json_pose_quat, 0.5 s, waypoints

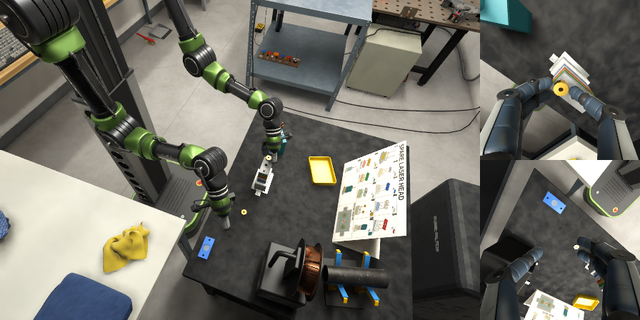R 523 -324 253, -1 0 -100, -67 74 1, 53, tips 0 -36 145, 12 34 146, -12 35 147. L 600 26 167, -2 4 -100, 58 -82 -4, 26, tips 0 23 145, 12 -20 146, -12 -20 146. Base. Camera 660 -607 1054, -16 54 -83, 94 33 4
{"right": {"position": [0.523, -0.324, 0.253], "rotation": [0.002, 0.359, -0.933, -0.003], "gripper": 0.053, "thumb": [0.000, -0.036, 0.145], "index": [0.012, 0.034, 0.146], "middle": [-0.012, 0.035, 0.147]}, "left": {"position": [0.600, 0.026, 0.167], "rotation": [0.020, -0.953, -0.303, 0.006], "gripper": 0.026, "thumb": [0.000, 0.023, 0.145], "index": [0.012, -0.020, 0.146], "middle": [-0.012, -0.020, 0.146]}, "base": [0.000, 0.000, 0.000]}

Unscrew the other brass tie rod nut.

{"right": {"thumb": [0.000, -0.036, 0.146], "index": [0.012, 0.035, 0.146]}, "left": {"position": [0.602, 0.025, 0.168], "rotation": [0.015, -0.944, 0.329, -0.011], "gripper": 0.029, "thumb": [0.000, 0.024, 0.145], "index": [0.012, -0.023, 0.146], "middle": [-0.012, -0.023, 0.146]}}
